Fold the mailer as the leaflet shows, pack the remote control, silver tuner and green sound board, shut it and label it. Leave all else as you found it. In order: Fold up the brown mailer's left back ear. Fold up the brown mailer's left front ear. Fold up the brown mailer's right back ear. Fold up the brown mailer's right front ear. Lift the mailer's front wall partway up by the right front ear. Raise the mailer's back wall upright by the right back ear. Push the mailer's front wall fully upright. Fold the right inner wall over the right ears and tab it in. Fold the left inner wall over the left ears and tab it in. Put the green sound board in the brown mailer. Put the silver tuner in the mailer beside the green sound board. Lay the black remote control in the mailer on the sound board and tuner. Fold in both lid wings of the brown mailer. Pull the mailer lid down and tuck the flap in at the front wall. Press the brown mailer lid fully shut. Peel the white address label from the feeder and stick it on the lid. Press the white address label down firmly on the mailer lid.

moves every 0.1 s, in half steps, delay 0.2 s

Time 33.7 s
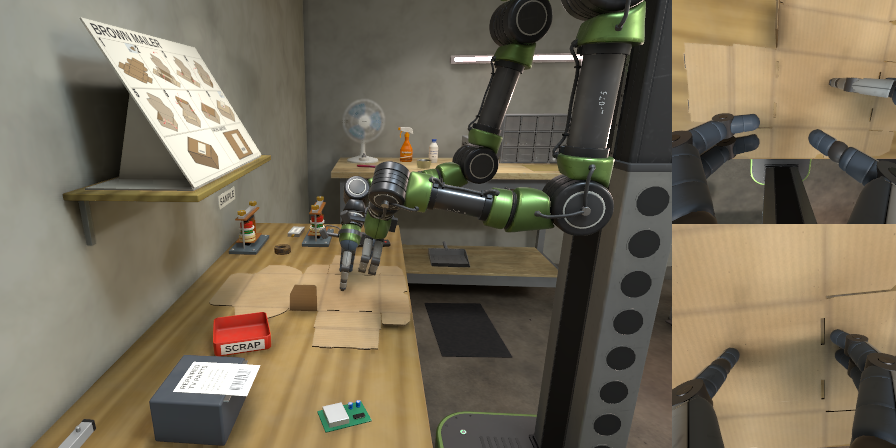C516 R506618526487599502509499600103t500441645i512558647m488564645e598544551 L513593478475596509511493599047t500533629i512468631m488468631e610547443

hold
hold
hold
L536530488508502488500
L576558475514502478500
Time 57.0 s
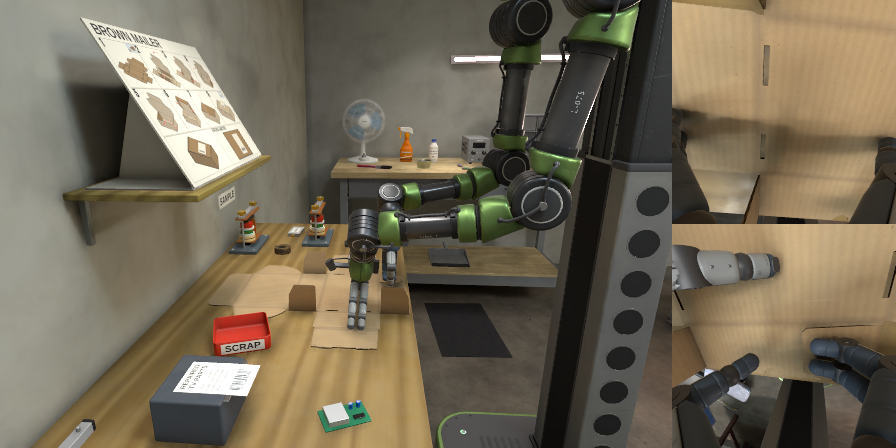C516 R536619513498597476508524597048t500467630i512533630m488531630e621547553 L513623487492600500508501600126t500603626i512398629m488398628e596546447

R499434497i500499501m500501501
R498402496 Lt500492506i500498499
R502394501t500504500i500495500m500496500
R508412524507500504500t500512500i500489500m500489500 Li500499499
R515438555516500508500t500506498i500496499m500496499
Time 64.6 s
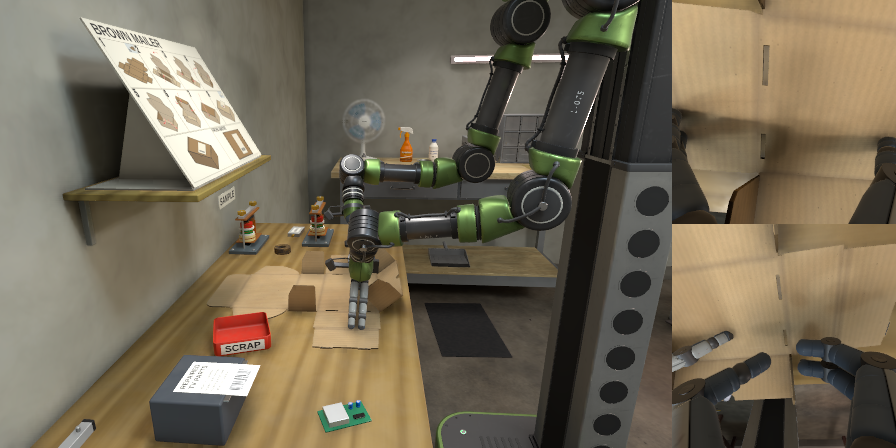C516 R512601537505600496509504600025t500478630i512520631m488521631e596544554 L513623487492600500507501600126t500603627i512398629m488398628e596546447

R351512514503500525500
R368530513503500525500
R412530508502500520500
Lm500512509
hold
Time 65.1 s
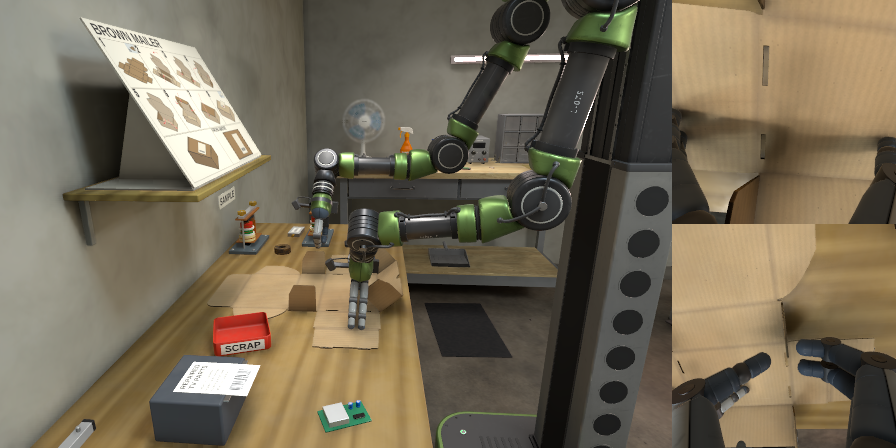C516 R483602540488599497508504600025t500478630i512520631m488521631e577536555 L513623487492600500507501600126t500603627i512398628m488398628e596546447

R498502499501500503500
R500500500
hold
R498512499
R497532498
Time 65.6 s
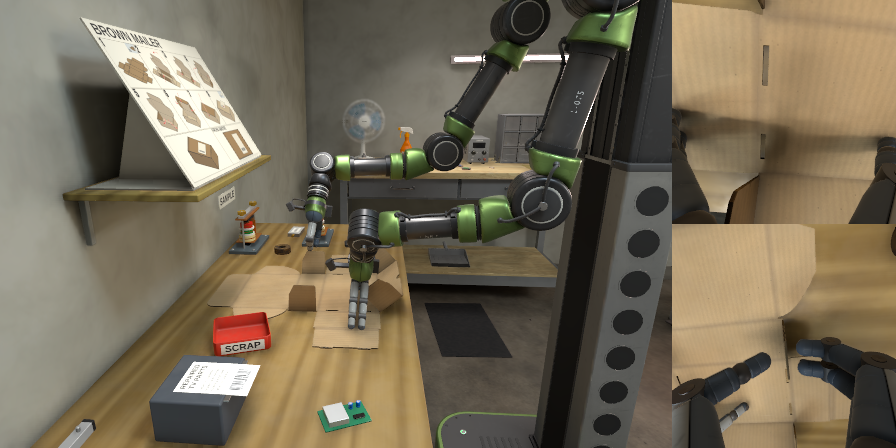C516 R482603540486599498508503600025t500478630i512520631m488521631e576536555 L513623487492600500507501600126t500603627i512398628m488397628e596546447

R496550495
R496558495
R498552496
hold
R498514499
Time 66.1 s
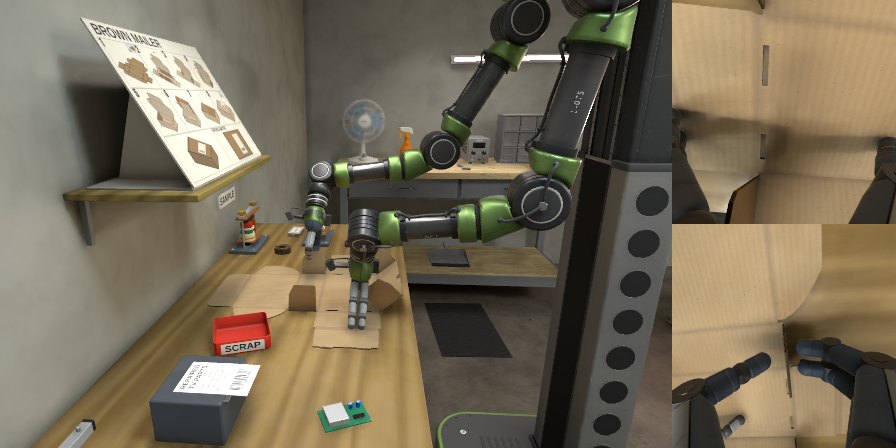C516 R481612540486599498508503600025t500478630i512520631m488521631e573534555 L513623487492600500507501600126t500603627i512398628m488397628e596546447

hold
Rt500505500i500495500m500495500 Lm500513510
hold
Rt500505500i500495500m500495500
Rt500505500i500495500m500495500
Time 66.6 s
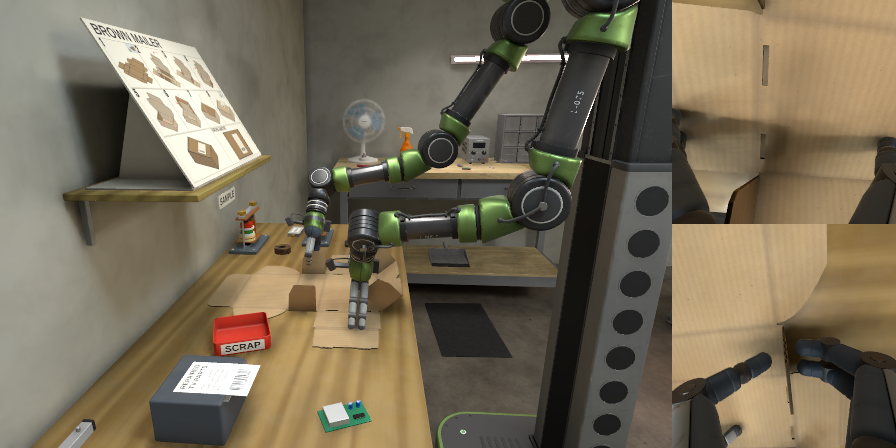C516 R481613540486599498508503600018t500482630i512517631m488518631e572534555 L513623487492600500507501600126t500603627i512398628m488397628e596546447

Rt500505500i500495500m500495500 Lm500514510
Rt500505500i500495500m500495500
Rt500505500i500495500m500495500
Rt500505500i500495500m500495500
Rt500505500i500495500m500495500
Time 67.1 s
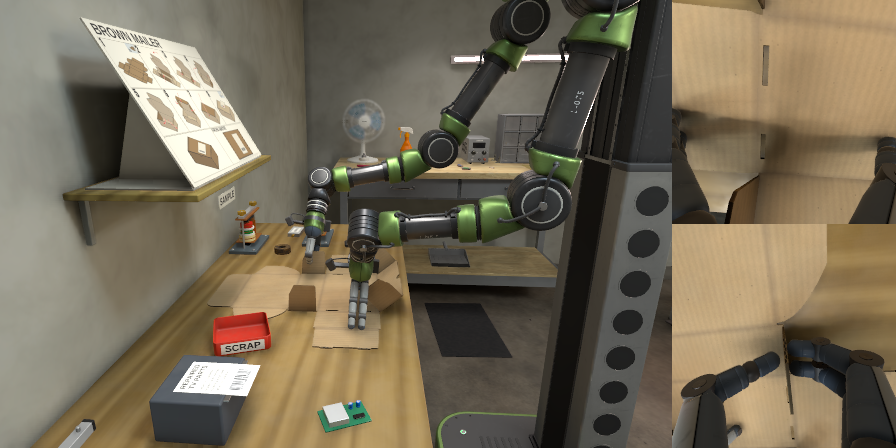C516 R481613540486599498508503600005t500489630i512510631m488511631e572534555 L513623487492600500507501600126t500603627i512398628m488397628e596546447

Rt500503500i500495500m500495500 Lm500514510
Rt500502498i500499499m500499499
Rt500506495i500496497m500496497
Rt500509493i500494495m500494495
hold
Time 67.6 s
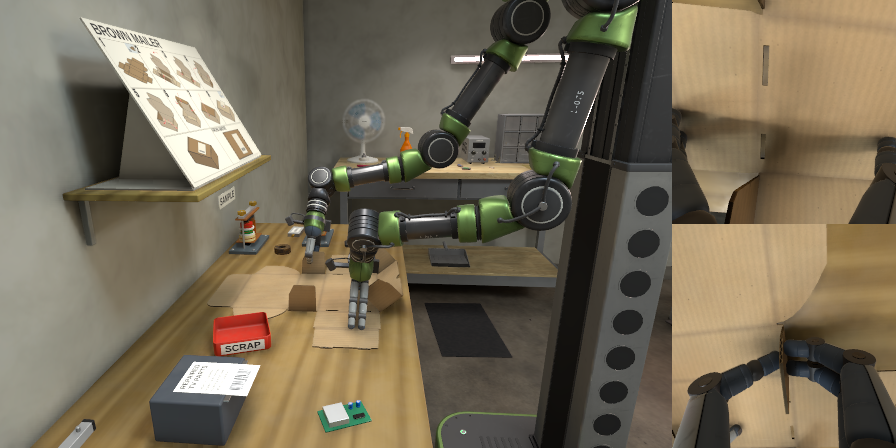C516 R481613540486599498508503600000t500491630i512508631m488508631e572534555 L513623487492600500507501600126t500603627i512398628m488397628e596546447

R499498497t500509494i500493496m500493496
hold
hold
R499498497
hold
R499498497
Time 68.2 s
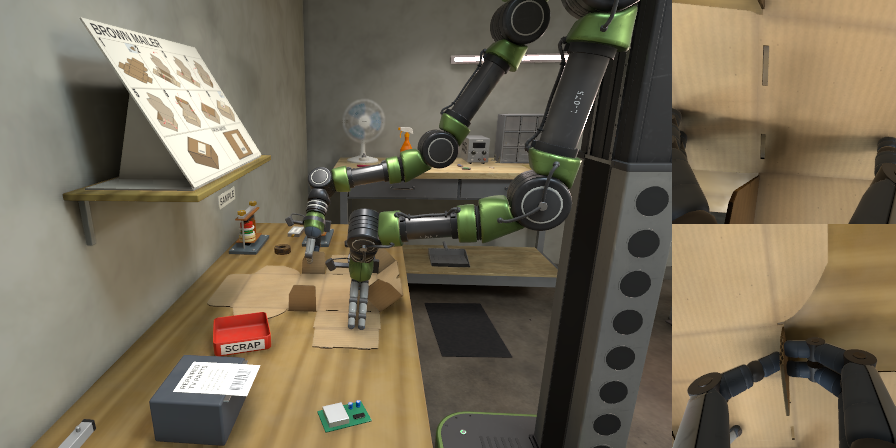C516 R481614540486599498508503600000t500492629i512507630m488508630e572534555 L513623487492600500507501600126t500603627i512398628m488397628e596546447

R507492497501498506500
R521482497502498515500
R538476496501496524500
R551474495501498532500
R558478494501498532500
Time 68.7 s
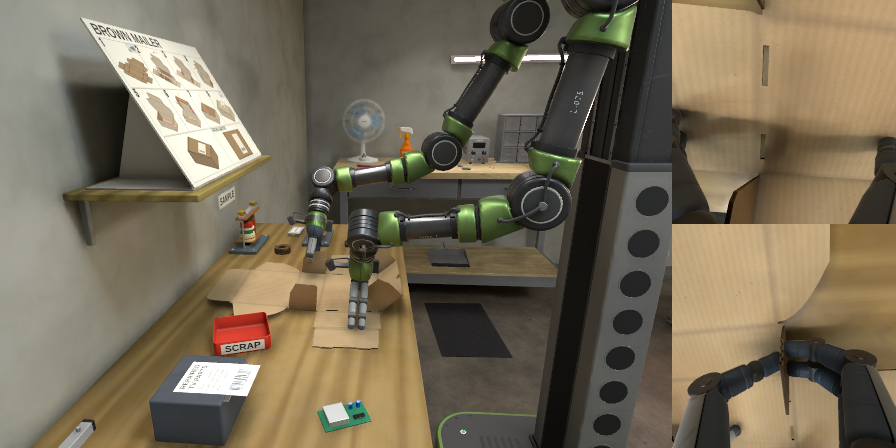C516 R483612539479598499507503600000t500492629i512508630m488508630e579538555 L513623487492600500507501600126t500603627i512398628m488397628e596546447

R561484494501500532500
R561494494501500532500 Lm500515511
R562504492501500532500
R562514492501498532500
R562526492501498532500
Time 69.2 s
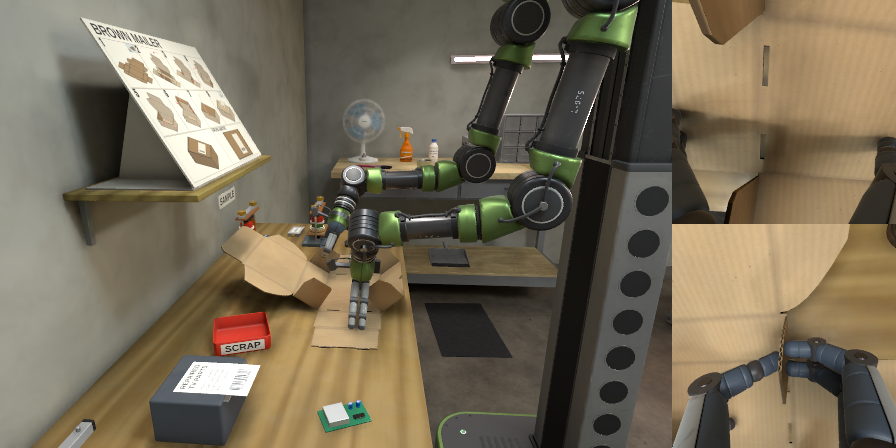C516 R493608539457590500506503600000t500492629i512508630m488507630e603545554 L513623487492600500510501599126t500603627i512398628m488397628e596546447

R558536494501498532500
R554548494502498530500
R543548496503500525500
Rt500508496
Lm500516511
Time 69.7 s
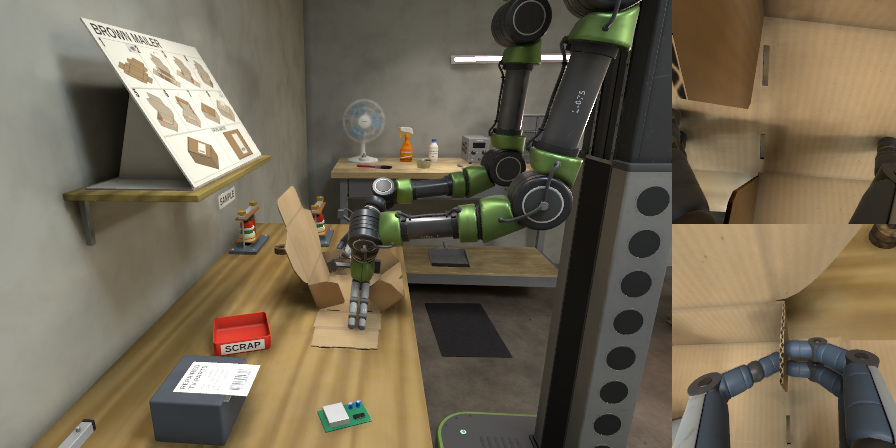C516 R503612538438578501505503600000t500493628i512509630m488508631e621547553 L513623487492600500510501600126t500603627i512398628m488397628e596546447

hold
hold
R502510497499498497500 Li500499500
hold
Rt500507497m500492495 Li500501501
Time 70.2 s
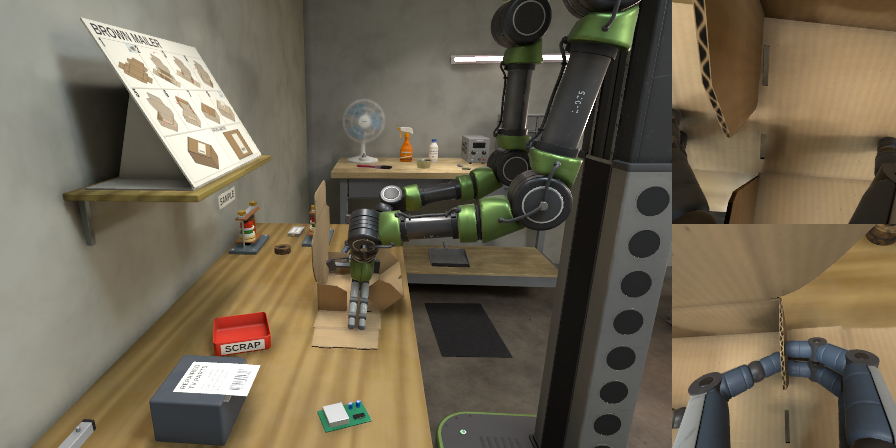C516 R504614538435576501505502600000t500493628i512509630m488508631e623547553 L513623487492600500509501600126t500603627i512397628m488398628e596546447

R503510499 Li500502501
Rt500509495i500490495m500490493
R501514498t500514490i500485492m500486490
R501516498t500515488i500484491m500484488 L505516496
R501516498 L505488492
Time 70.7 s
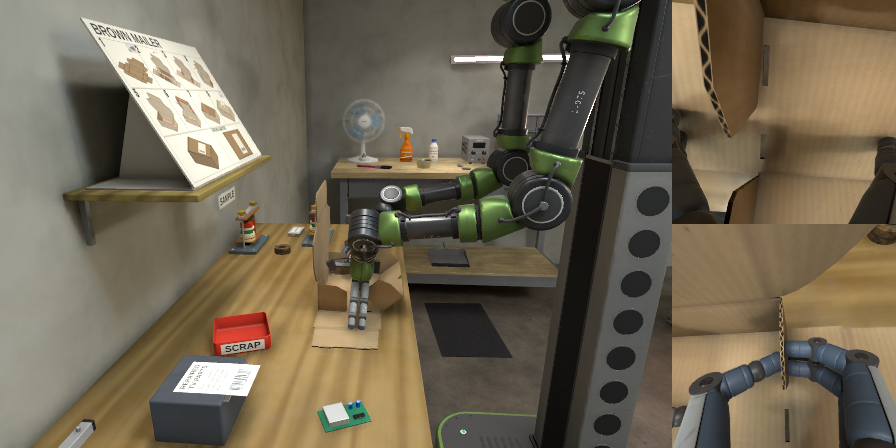C516 R504614538435576501505503600000t500493628i512509630m488508631e623547553 L513623487492600500509501600126t500603627i512397628m488398628e596546447

Rt500515489 L504454486
Ri500485492 L502422482
L500404478t500494504i500505503m500508504
L502414468t500493504i500513508m500504501
L503434454t500500499i500513508m500501500
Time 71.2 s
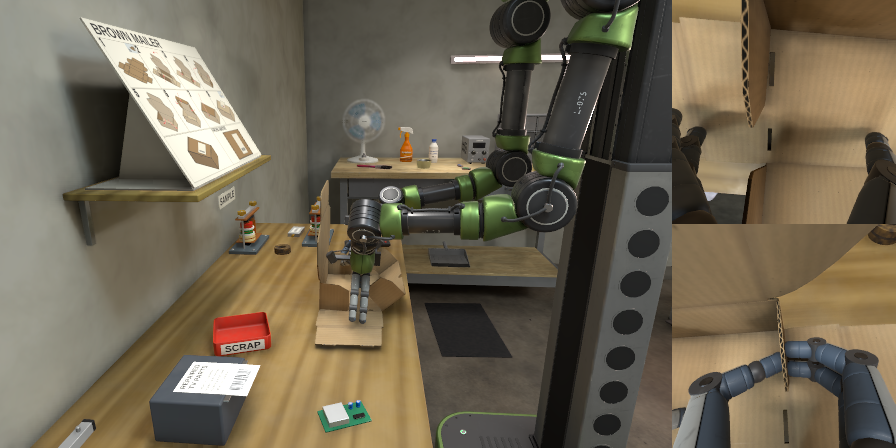C516 R503615538435576501505502600000t500494627i512508629m488508630e623547553 L513614484492600499508502600126t500593634i512399630m488412638e599546446

L504452446t500497501i500505503m500499499
L506464442502496497500t500499501i500504503
L519488448512472489500t500494504i500504502m500502501
Rt500514491m500483488 L532512457524442477500t500485508i500512506m500510505
L542528468534420469500t500501500i500501501m500499500
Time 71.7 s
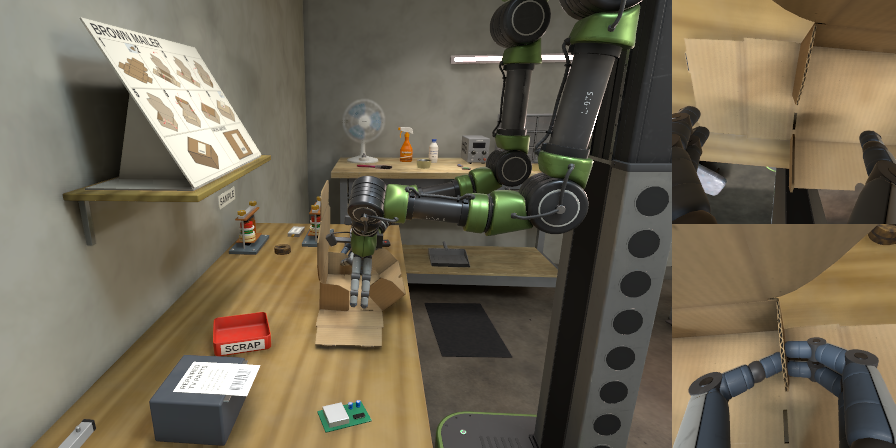C516 R503615538435576501505502600000t500494627i512508629m488508630e623547553 L514603474494600501505500600126t500589637i512411637m488414638e602547445

L544530476539410465500t500504497
L541524484543410463500t500507496
L536518488544410464500t500503498
L531510489547412464500
L525506490549412465500
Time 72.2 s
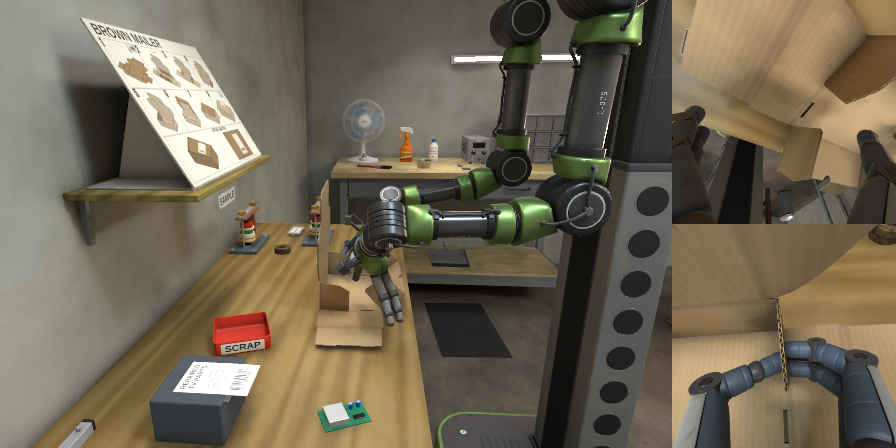C516 R503615538435576501505502600000t500494627i512508629m488508630e623547553 L523608470510595529446481582126t500588637i512413638m488413638e612547443

L519500489551414464500
L513496487553414465500
Ri500485493m500483487 L507490481555416469500
L503486476557416470500
L499482471559418471500
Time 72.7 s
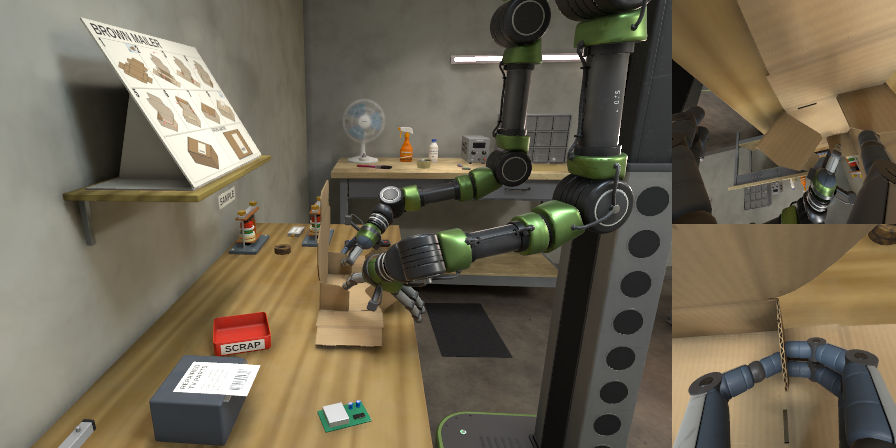C516 R503615538435576501505502600000t500494627i512508629m488508630e623547553 L526608468502575566405480526126t500589637i512412638m488413638e622546446

L498486470558422473500
L498508489541444481500
L500536514
L499556535507490497500
Rt500514492m500483486 L501564543
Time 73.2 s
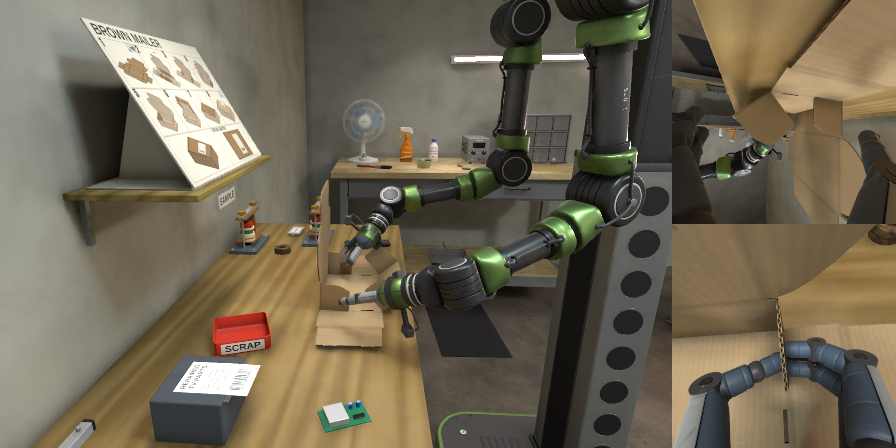C516 R504615538435576501505502600000t500494627i512508629m488508630e623547553 L525607465477551583403497475126t500589637i512412638m488413638e629545450

L501548532
L501526517
hold
hold
hold
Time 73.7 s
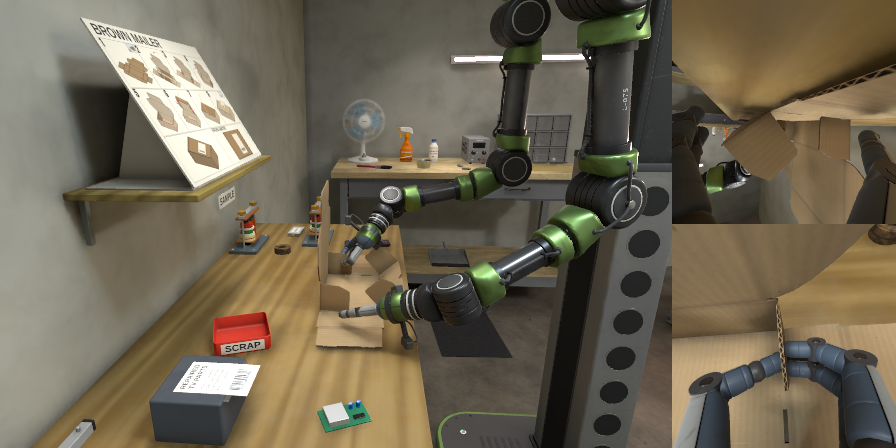C516 R504615538435576501505502600000t500494628i512508629m488508630e623547553 L525616470476550583403498474126t500589637i512412638m488413638e628545448

hold
hold
L500498500
Rm500482485
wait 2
L500504519500496500500
L495506537500494500500
L476500537500494500500
L453486525
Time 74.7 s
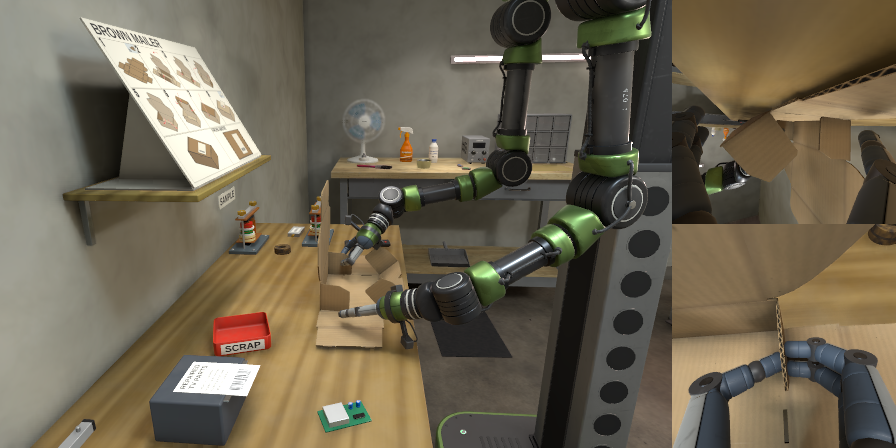C516 R504615538435576501505502600000t500494628i512508629m488508630e623547553 L525616473475550583404498473126t500589637i512412638m488413638e629545447

L438476512500502500500
L436474511501508498500
L434478515501514498500
L436484518501520498500
Rt500513492m500482484 L442490520501524498500
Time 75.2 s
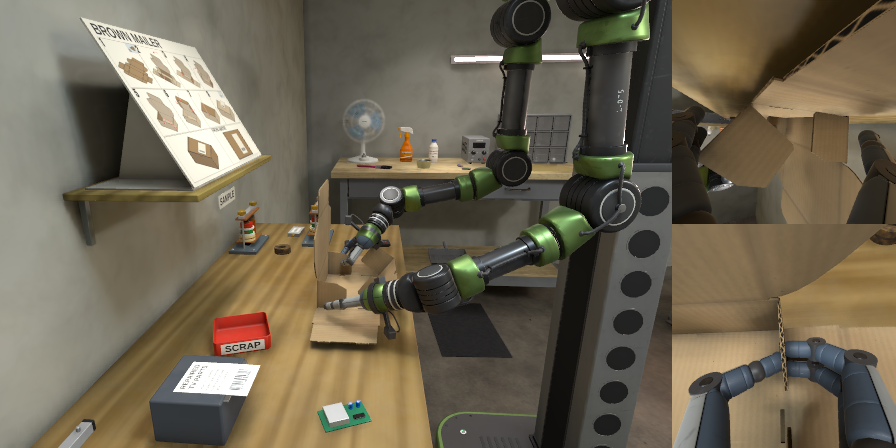C516 R503615538435576501505502600000t500494628i512508630m488508630e623547553 L514612477477550584403498475126t500589637i512412638m488411637e621547445

L454496523499526497500m500503502
L471500524499528497500
L486500526498530499500m500505503
L496500526498530499500m500506504
L500502526498528499500t500496503i500505503m500504502
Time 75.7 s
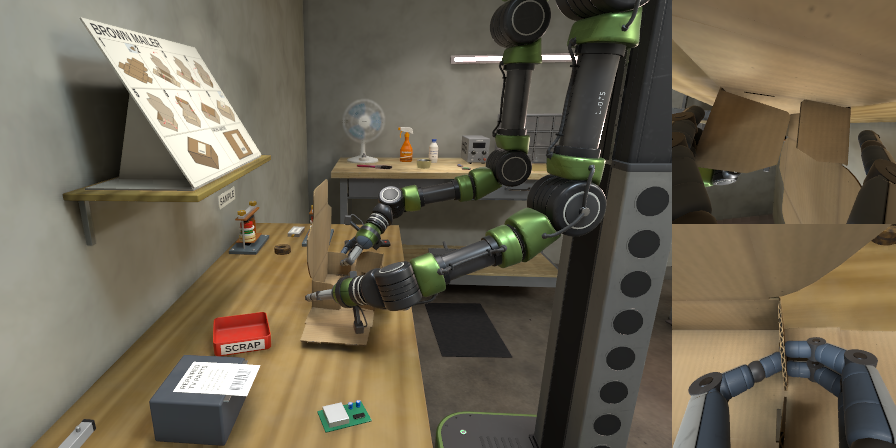C516 R503615538435576501505502600000t500493628i512508630m488507630e623547553 L506611481495550587400499494126t500589637i512412638m488409636e604547442

L503504518498520499500t500488508i500513508m500502501
Lt500499501
L507506507t500496502i500501500
Lt500491504i500500499m500506503
L507506504m500505503
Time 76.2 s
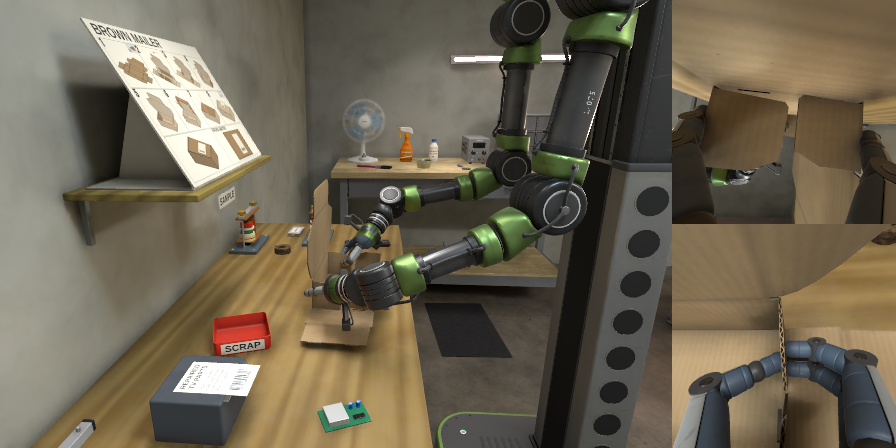C516 R503615538435576502505502600000t500493628i512508630m488508630e623547553 L506611483505550586400500506126t500591636i512418642m488409636e598546442

Li500501500
Rt500513493i500485492 Li500502501
hold
hold
Lt500497502i500501500m500502501
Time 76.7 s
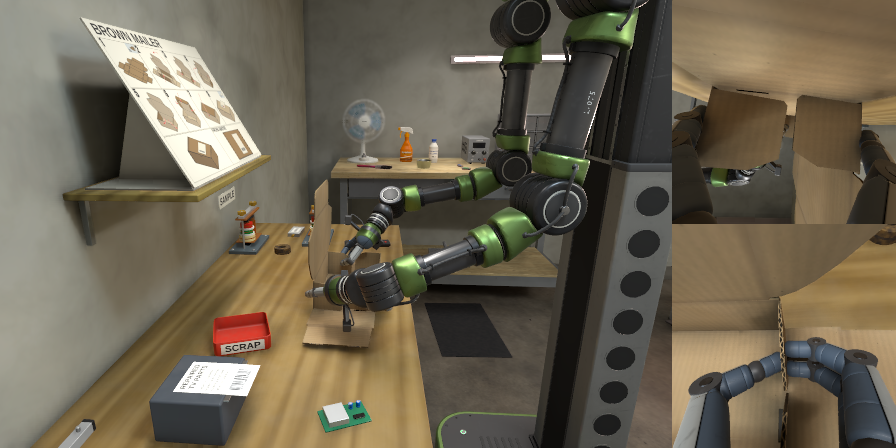C516 R503615538435576502505502600000t500493628i512508630m488508630e623547553 L506612483505550586400500506126t500588637i512417641m488411637e598546442

Lt500501500i500499500m500499500
Lt500502499i500498499m500498499
Lt500501499i500498499m500498499
Li500499499
hold
Lt500498501m500502501
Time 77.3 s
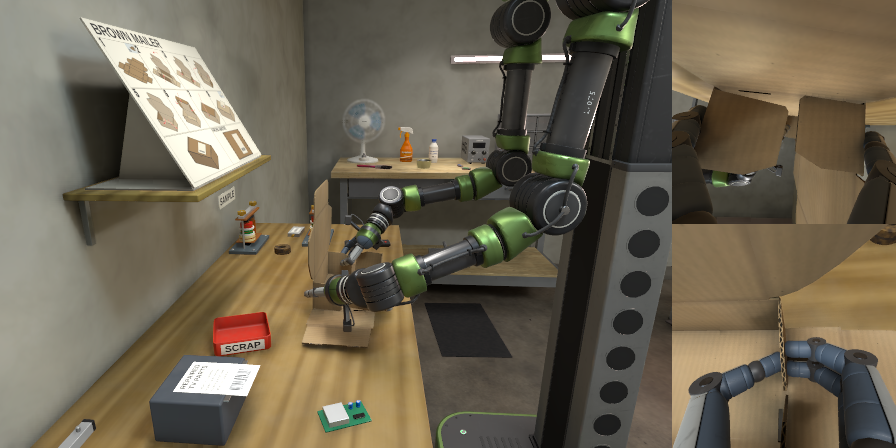C516 R503615538435576502505502600000t500493628i512508630m488508630e623547553 L506612484506550586400500507126t500592634i512415640m488406634e598546442

Lm500503502
Rm500482483 Lt500497502m500504502
Lt500496502m500504502
L503502507501504498500m500504502
L504500509501510498500
L504500512500512500500t500500501i500507505m500501501
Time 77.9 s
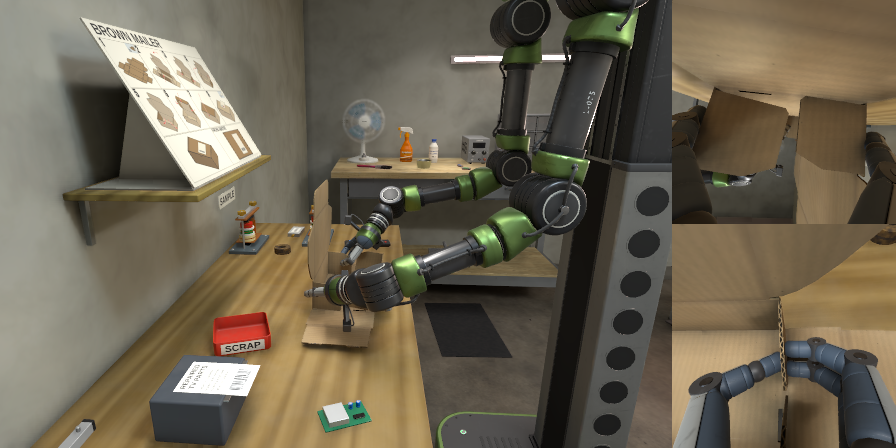C516 R503615538435576502505502600000t500493628i512508630m488508630e623547553 L506612484506550586400500507126t500592634i512415640m488408634e597546442

Lt500500501i500510507
Li500507504m500500501
Lt500492505i500501500m500504503
Li500500499
Rt500512494
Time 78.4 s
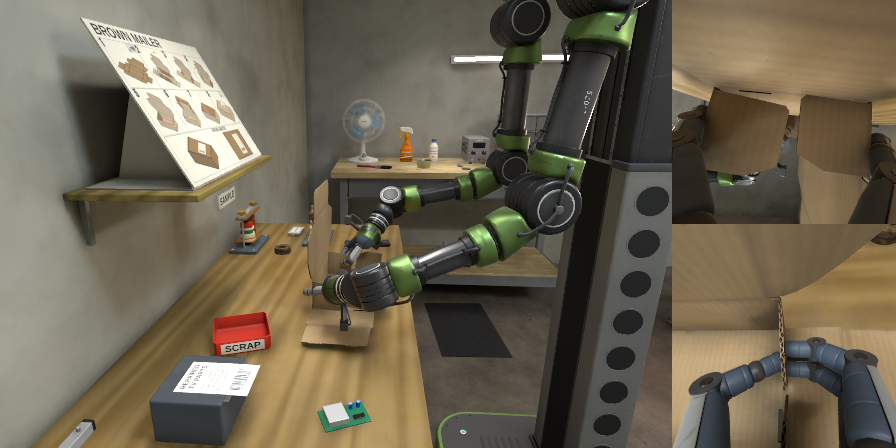C516 R503615538435576502505502600000t500493628i512508630m488508630e623547553 L506612484510550586401500512126t500596632i512417642m488408635e595546442

Li500502500m500504502
Lt500494503i500503501
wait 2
R507516497499496497500t500511495i500487493 L504502505
R507516497499494497500t500509497i500488494m500484485 L502502504
R507518497499492497500t500507498i500490495m500485486 L501502503
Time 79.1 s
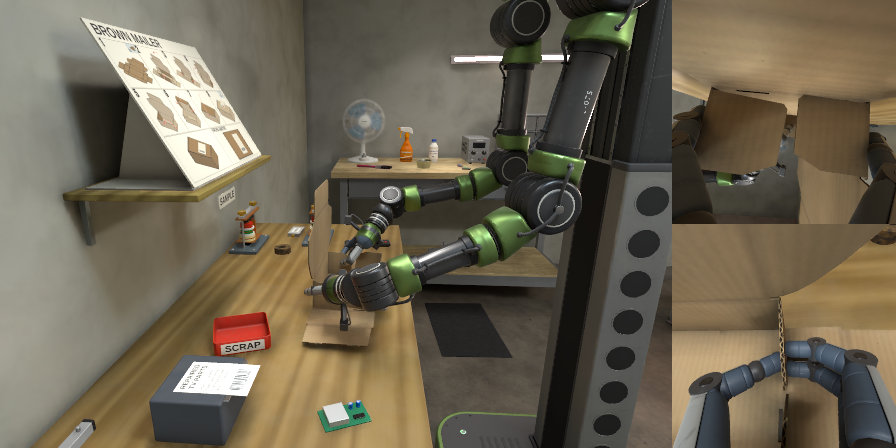C516 R503615538435576502505502600000t500493628i512508630m488507630e623547553 L506612485509550586401500511126t500592633i512417641m488409635e595546442

Rt500506499i500490496m500486487 L499502502
Ri500491496m500487489 L498502503
R507518497t500506498m500488490 L498502503
Rm500489491
Ri500492497m500490492 L501500503
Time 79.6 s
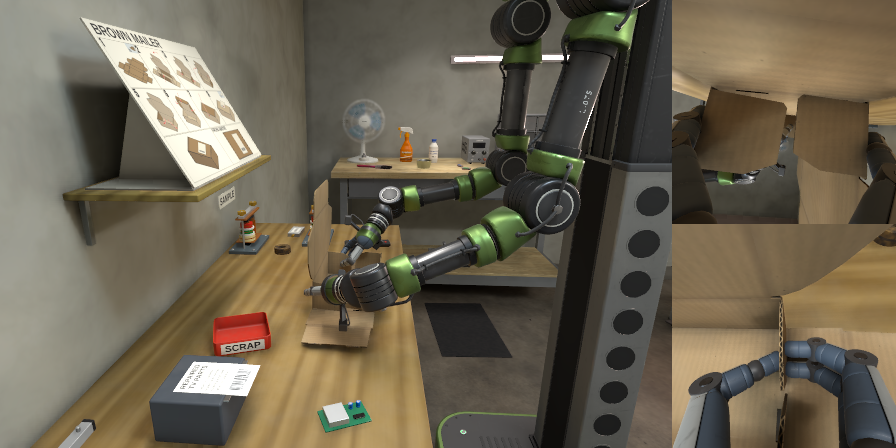C516 R503615538434576499502503600000t500492630i512508630m488507629e622547553 L505612484510550586401500511126t500592634i512417641m488409635e594545442

R506516499499498497500
Rm500490493
Rm500491493
hold
Rm500491494
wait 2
L500502504
L498502503
L495500504
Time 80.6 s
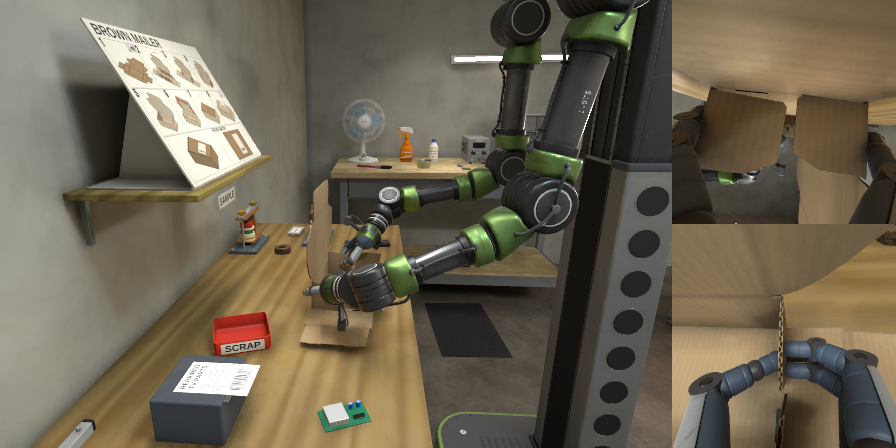C516 R503615538435576499502503600000t500492630i512508630m488507628e622547553 L505612484510550586401500512126t500592634i512417641m488409635e594545442

R507516497 L495500504
Rt500507496m500492495 L494500506498500499500t500497502i500504502
L494502506
hold
L500502504500498500500t500499501m500504502
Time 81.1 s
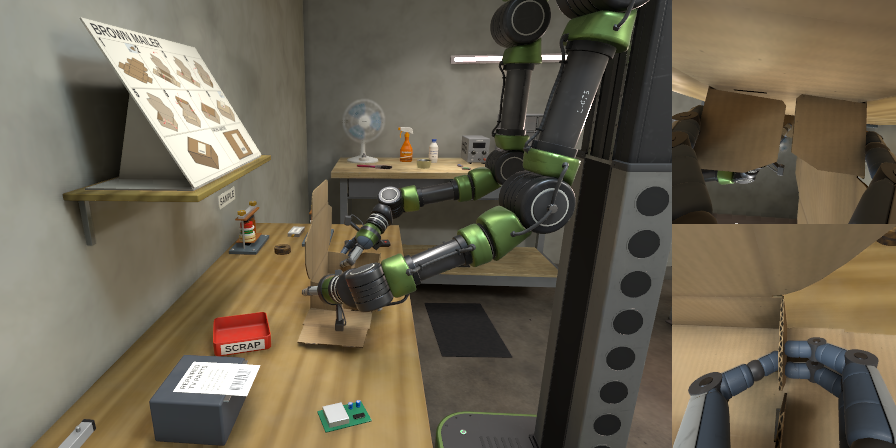C516 R503615538434576499502503600000t500492630i512508630m488507628e622547553 L504612484510550586401500512126t500590635i512416640m488409635e592545442

hold
Li500505503
hold
Rm500493496 Lm500502502
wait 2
L501500503
L500500500m500504502
hold
L500500500t500499500
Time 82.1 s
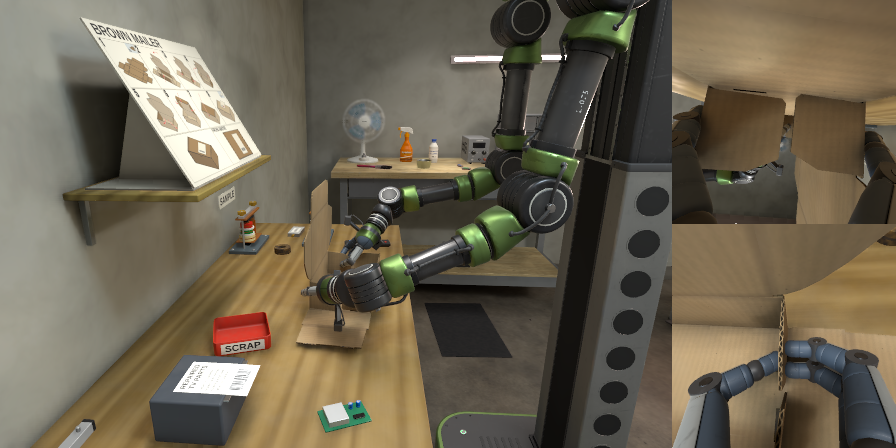C516 R503615538435576499502503600000t500492630i512509630m488507628e622547553 L503612484510550586401500512126t500590635i512417641m488410636e591545441

Rt500508495i500491496m500493497 Lm500502501
Li500505502
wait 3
Rm500494498 Lt500499502m500502502
Lt500498502i500505503
Lt500497502i500506503m500503502
Li500507503m500504502
Lm500504503
Lt500497502i500507503
Lt500496502m500503502
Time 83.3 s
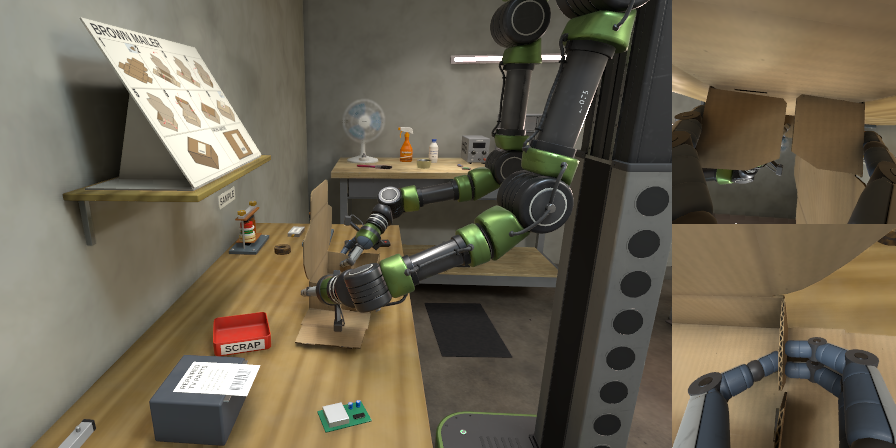C516 R503615538435576499502503600000t500492630i512509630m488507629e622547553 L503612484510550586401500512126t500590635i512419641m488411636e591545441

Lt500495503i500507504m500504502
Li500508504m500505502
R507514500t500504498i500495498m500497500 Lt500494503i500509504m500504502
R507510500t500500501i500499500m500499500 Lt500494504i500511505
R507504500t500498500i500501500m500501500 Lt500493504m500503502
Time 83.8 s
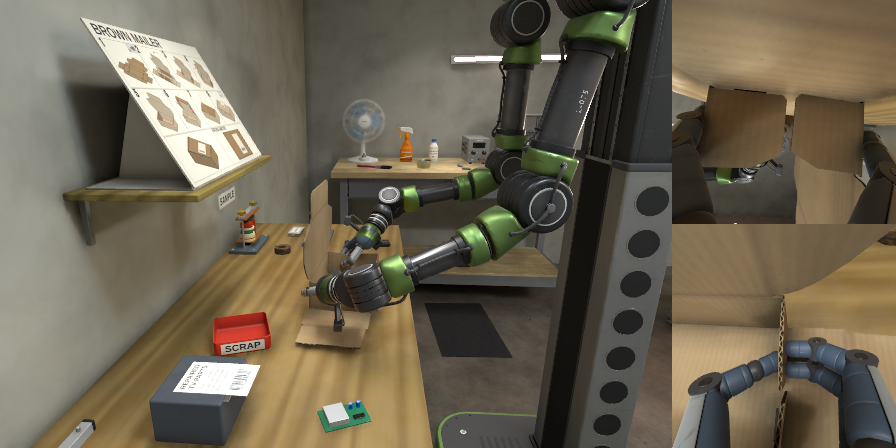C516 R503615538435576499502503600000t500492630i512509630m488507629e622547553 L503612484510550586401500512126t500589636i512419642m488414638e591545441

R506498499t500497500i500503500m500503500 Lt500493504i500512505
R503494499t500496499i500504499m500504499 Lt500491505i500513505m500504502
R503494499t500492500i500508500m500509500 Lt500490505i500514505m500504502
R506470499498500492500t500492500i500507500 Lt500489505i500515505m500504502
R513428499491500477500t500486500i500513500m500515501 Lt500488506i500515506
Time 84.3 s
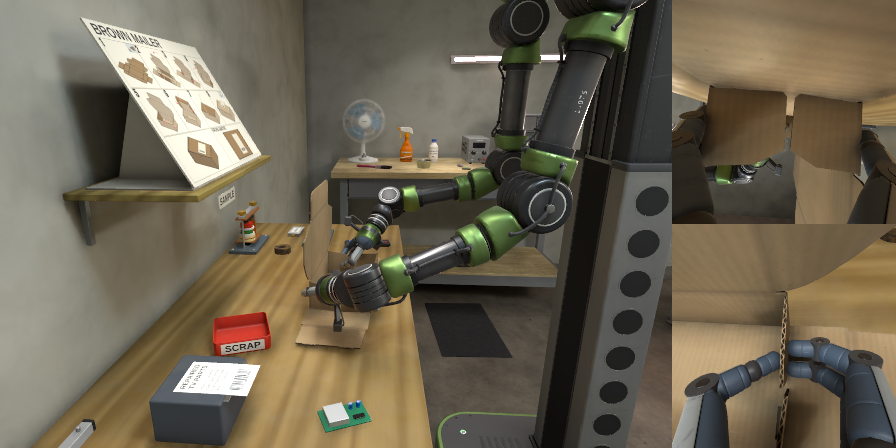C516 R504615538435576499501503600006t500488630i512512630m488510629e623547553 L503612484510550586401500511126t500587637i512421643m488416639e592545441

R525400516487502465500t500483499i500515500m500517501
R546404546483504456500t500487500 Li500515506
R558440580484504451500m500508501
R560484607482504450500
R548522621482504450500t500499500
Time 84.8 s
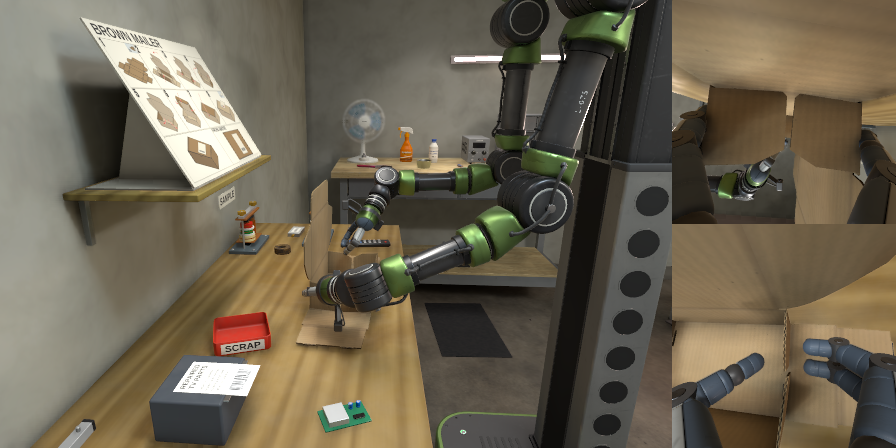C516 R509601541451587493504510599044t500469630i512530631m488530630e622547553 L503612484510550586401500511126t500587637i512421643m488417640e592545442

R534546629481504452500i500501500 Li500517506m500502501
R523570617482504450500
R513592594482504450500
R509588560485504460500
R506558532492502476500
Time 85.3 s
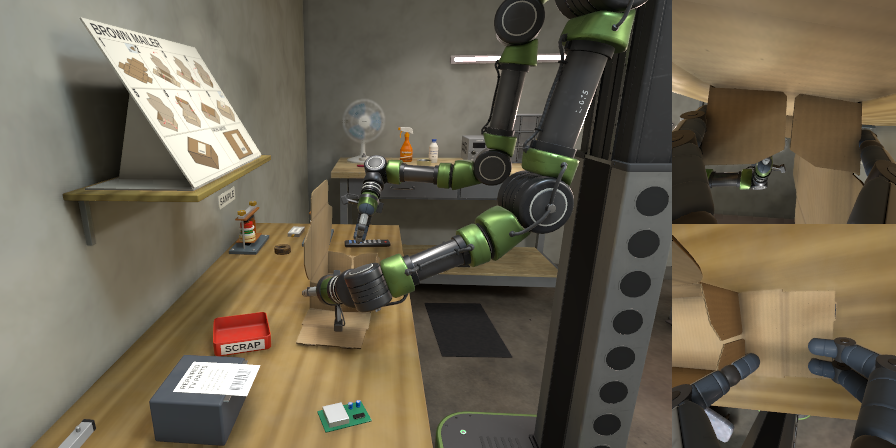C516 R518608564482597481511521597047t500467630i512532631m488531631e606546560 L503612484510550586401500511126t500587637i512421643m488417640e592545441

R504524512498502489500
hold
hold
Li500518506m500501500
hold
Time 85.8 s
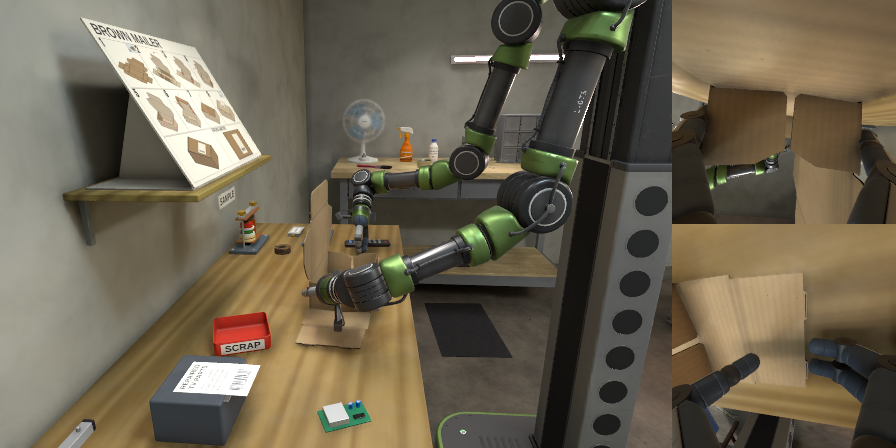C516 R519618570496597476516524596047t500467630i512532631m488531631e599544564 L503612484510550586401500511126t500587637i512421643m488417640e592545442

hold
R503500499
hold
R506498499
hold
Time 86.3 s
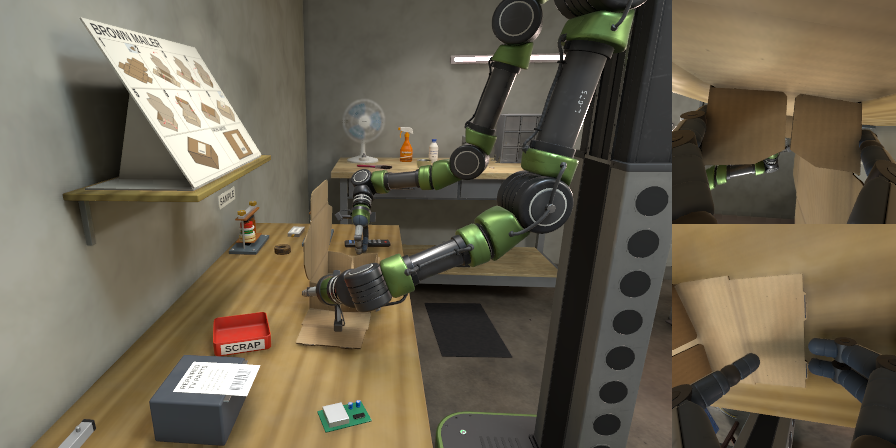C516 R519618570496597476516524596047t500467630i512532631m488531631e599544564 L503612484510550586401500511126t500587637i512421643m488417639e592545441

hold
hold
R499514497 Li500519506m500499500
R499528494500498500500
R500528493
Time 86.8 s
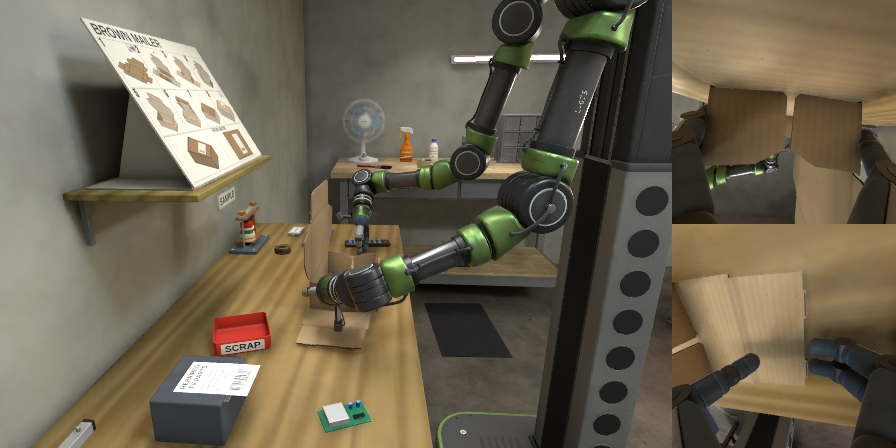C516 R519618570496597476516524596047t500467630i512532631m488531631e599544564 L503612484510550586401500511126t500587637i512421643m488417639e592545442

hold
R500504493
R500502488
R498502485
R499502483
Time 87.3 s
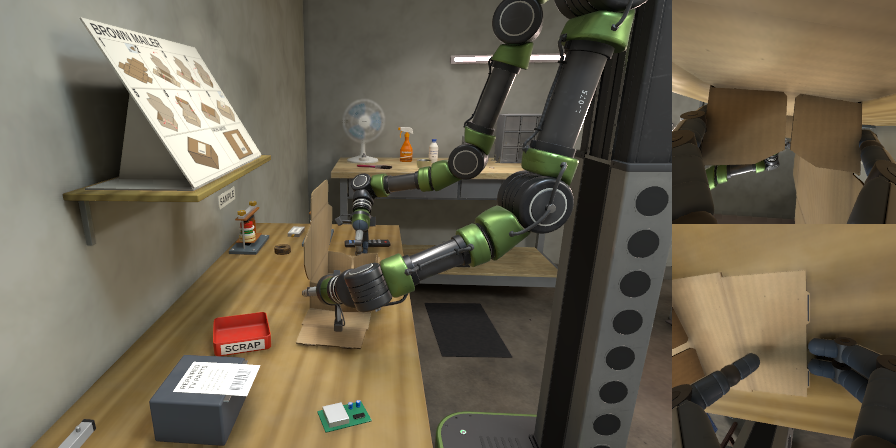C516 R519621568496597477516524596047t500467630i512532630m488531630e598544564 L503612484510550586401500511126t500587637i512422643m488416639e592545442

Rm500501501
R502500489
R504496493
R503492495i500498501 Lt500489505i500520507
Ri500497500m500497500
